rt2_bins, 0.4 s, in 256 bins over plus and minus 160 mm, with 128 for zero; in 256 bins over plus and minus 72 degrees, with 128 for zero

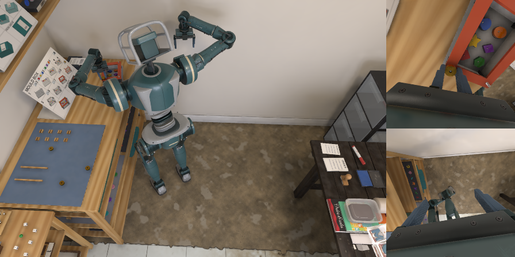R 331 -357 287, 1 1 -100, -39 -92 -1, 110. L 556 197 79, 0 0 -100, -14 -99 0, 26. Base. Camera -1000 332 1402, 51 -29 -81, -49 -87 0

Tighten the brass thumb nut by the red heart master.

0 128 128 128 128 128 128 0 129 129 128 128 128 44 206 128 128 128
